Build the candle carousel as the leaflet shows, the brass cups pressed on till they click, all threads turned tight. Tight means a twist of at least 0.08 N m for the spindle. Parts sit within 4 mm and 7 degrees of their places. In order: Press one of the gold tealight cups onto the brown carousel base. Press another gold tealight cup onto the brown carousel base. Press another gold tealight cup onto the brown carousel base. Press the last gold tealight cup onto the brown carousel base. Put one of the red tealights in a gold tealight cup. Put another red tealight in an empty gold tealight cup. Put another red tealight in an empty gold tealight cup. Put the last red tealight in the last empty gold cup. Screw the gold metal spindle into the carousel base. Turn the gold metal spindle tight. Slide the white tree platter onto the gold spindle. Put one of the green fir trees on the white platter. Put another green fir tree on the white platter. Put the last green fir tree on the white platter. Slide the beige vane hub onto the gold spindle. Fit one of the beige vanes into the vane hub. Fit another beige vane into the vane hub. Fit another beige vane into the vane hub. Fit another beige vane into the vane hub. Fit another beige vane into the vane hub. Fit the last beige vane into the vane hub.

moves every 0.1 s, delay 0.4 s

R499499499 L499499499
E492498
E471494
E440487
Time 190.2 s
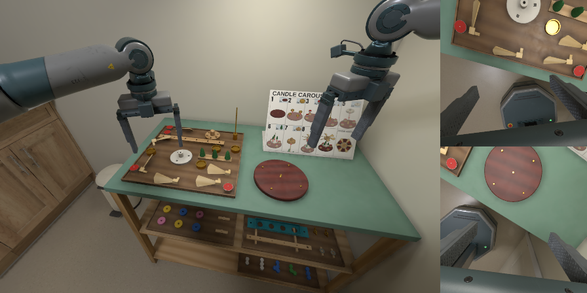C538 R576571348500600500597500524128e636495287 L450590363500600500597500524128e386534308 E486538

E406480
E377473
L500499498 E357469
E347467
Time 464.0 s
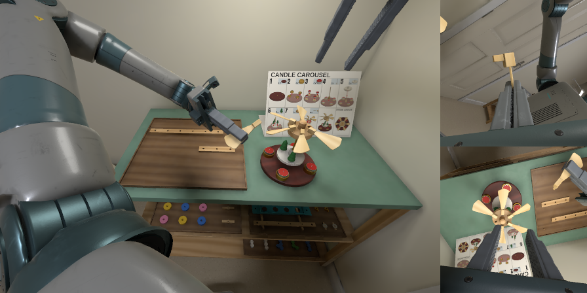C543 R556530345498595531405488530045e609504268 L514570331566506425477407472002e407514357 E540543

R462498471507461485500
R465501474507462484500
R468503477507462483500
R472505481507462482500
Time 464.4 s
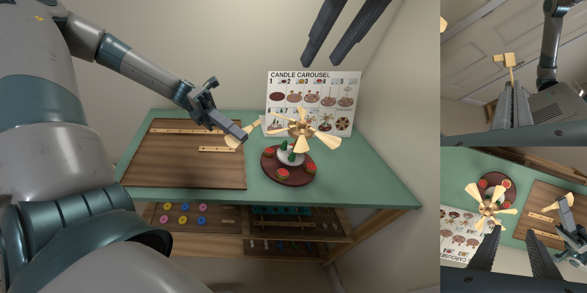C543 R544528336498592538402505483045e609502267 L514570331566506425477407472002e407514357 E540543

R475506484507462481500
R479509487507463481500
R481511490507465481500
R483516493507466481500
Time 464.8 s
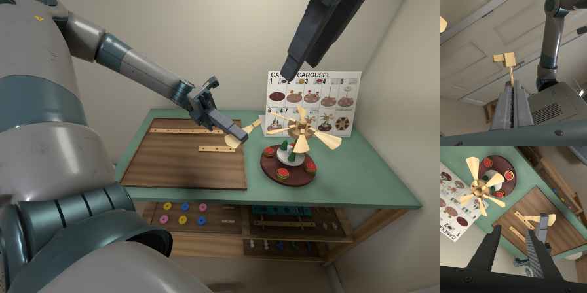C543 R532528328497589545421525444045e607501267 L515570331566506425477407472002e407514357 E540543

R484521495507466480500
R488527500507465479500
R491531504508465478500
R496534509508465477500
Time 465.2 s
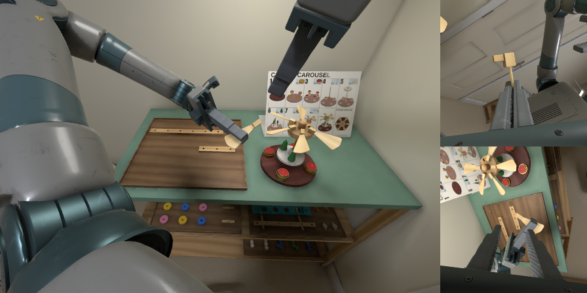C543 R525532325496586551459545421045e605501269 L515570331566506425477407472002e407514357 E540543

R501536513508467476500
R504535515507469477500
R506532515507473480500
R506526513505479484500
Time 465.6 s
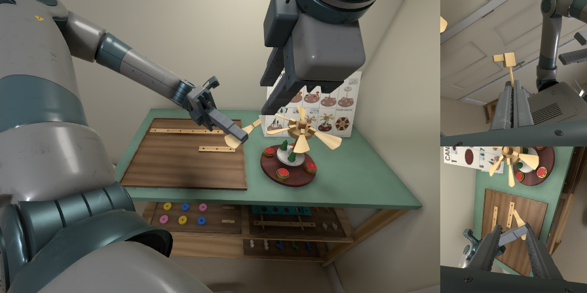C543 R521541325496582557505557418045e605506273 L515570331566506425477407472002e408514357 E540543

R505518509504485488500
R503510504502491493500
hold
hold
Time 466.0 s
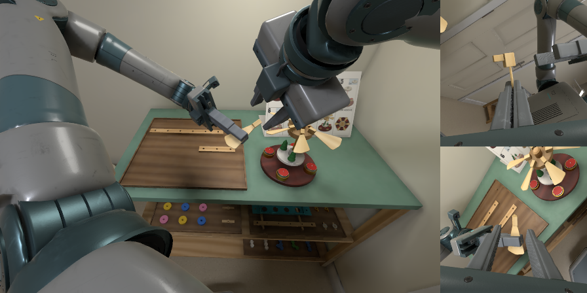C543 R522553331496578562547556432045e607513275 L515570331566506425477407472002e407514357 E540543

R500499499
hold
hold
hold
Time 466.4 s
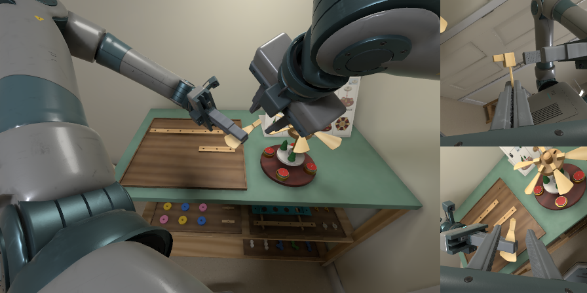C543 R523556333495577563558553439045e608517275 L515570331566506425477407472002e407514357 E540543

hold
hold
R500499499
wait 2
R500506504500500500483
R499512510
R499518515
R499520518501499500500
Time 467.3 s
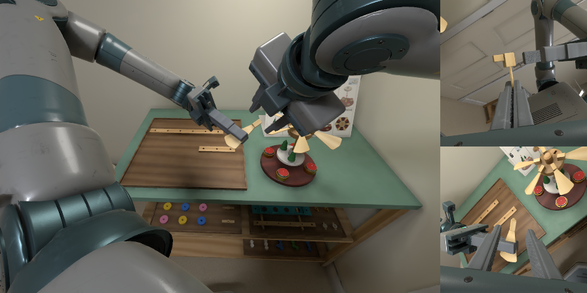C543 R523556333495577563558553439045e608517276 L515570331566506425477407472002e407514357 E540543

R499519517
R499516514
R499510508
R500504503501500500472
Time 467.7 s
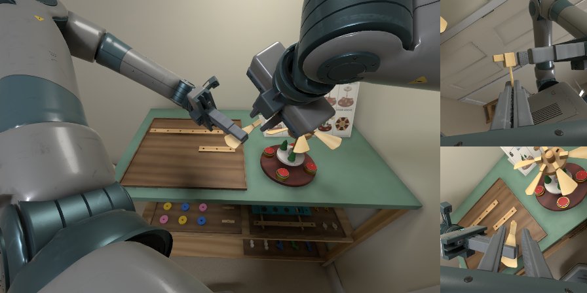C543 R523561337495578563558553439028e608519277 L515570331566506425477407472002e407514357 E540543

hold
hold
hold
R500499499 L501499498500500500522
